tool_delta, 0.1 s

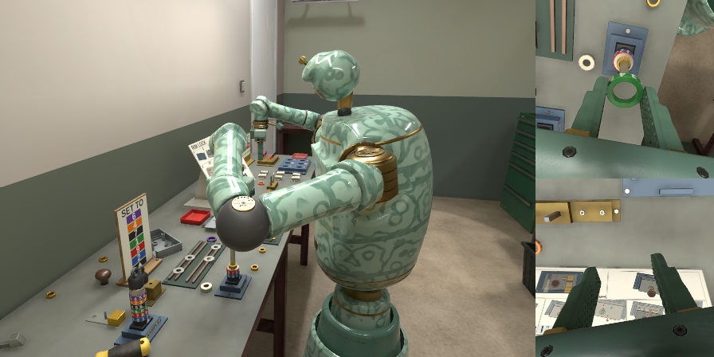R -30 359 1470, -1 100 0, -1 0 -100, 50. L -89 373 809, 1 100 1, 96 -1 -27, 33. Base. Camera 558, 0 30 95, 100 0 0

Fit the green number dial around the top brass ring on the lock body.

R500500500 L489502526500500500490 B500500500
